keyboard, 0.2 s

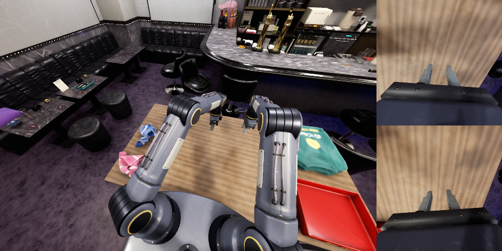R 360 638 506, 0 100 1, 13 -1 99, 35. L 156 638 532, 0 100 0, 12 0 99, 35. Base. Camera 819, 0 76 64, 100 0 0

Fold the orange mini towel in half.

R> d1 r2 s3 z3 L> a17 w9 e1 z3
